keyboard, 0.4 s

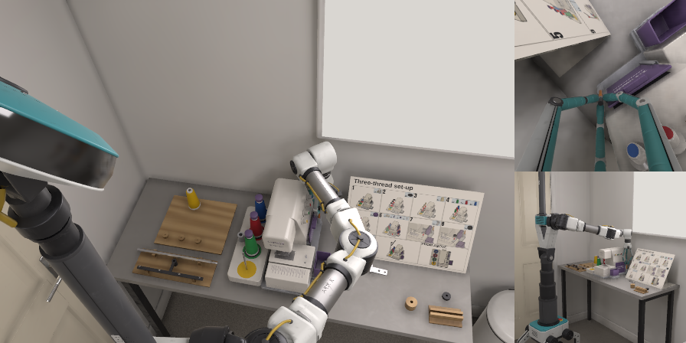R 98 1412 980, -2 100 2, -99 -2 -16, 10, tips 0 -10 199, 11 6 199, -10 6 199. Base. Camera 2281, -7 77 64, 100 9 0

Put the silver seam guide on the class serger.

> z9 thumb 0 -5 0 index 2 1 0 middle -3 1 0
